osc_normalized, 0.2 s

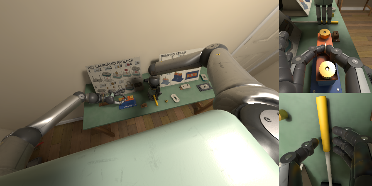R 465 -261 881, -5 -15 -99, 7 99 -15, 27, tips 0 -23 145, 23 21 147, 0 22 147, -23 22 146. L 484 -7 952, -10 -94 -33, -99 12 -5, 0, tips 0 7 143, 23 -77 146, 0 -6 145, -23 -78 145. Base. Head -16 58. Camera 120 -20 1599, 50 -15 -85, -28 -96 0

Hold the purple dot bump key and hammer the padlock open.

[-0.005, -0.007, -0.010, 0.098, -0.058, 0.025, 0.57, 0.000, 0.000, 0.000, 0.000, 0.000, 0.000, 0.000, 0.000, 0.000, 0.000, 0.000, 0.000, 0.000, 0.000, 0.000, 0.000, 0.000, 0.000, 1.00, 0.000, 0.000, 0.000, 0.000, 0.000, 0.000, 0.000, 0.000, 0.000, 0.000, 0.000, 0.000, 0.000, 0.000, 0.000, 0.000, 0.000]
